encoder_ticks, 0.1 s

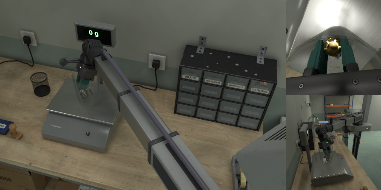R joints 46 211 211 20 -89 -86, 666 -556 205, 27 22 -94, 63 -78 -1, 26. Torso joints 787. Base. Camera 128 422 1166, 19 -70 -69, -96 -27 2
2577,211,211,2279,1039,1074,26,787,0,0,2048

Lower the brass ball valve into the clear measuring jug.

2577,211,211,2280,1039,1074,0,781,0,0,2048
